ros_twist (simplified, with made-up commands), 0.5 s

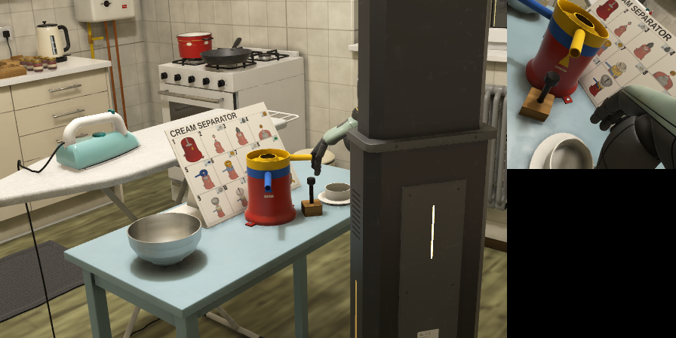R 536 -66 96, -1 0 -100, 41 91 0, 104, tips 20 -5 149, 27 118 150, 5 117 150, -16 118 145. Base. Camera -1189 544 723, 93 -19 -32, -22 -98 -5

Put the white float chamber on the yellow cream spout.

twist: {linear: {x: -0.002, y: -0.001, z: -0.083}, angular: {x: 0.00, y: 0.00, z: 0.00}}
gripper: {position: 0.102}
thumb: {thumb_x: 0.000, thumb_y: 0.002, thumb_z: 0.000}
index: {index_x: 0.000, index_y: -0.003, index_z: 0.000}
middle: {middle_x: 0.000, middle_y: -0.005, middle_z: 0.000}
ring: {ring_x: 0.000, ring_y: -0.005, ring_z: 0.000}
cmd_vel: {linear: {x: 0.000, y: 0.000}, angular: {z: 0.000}}
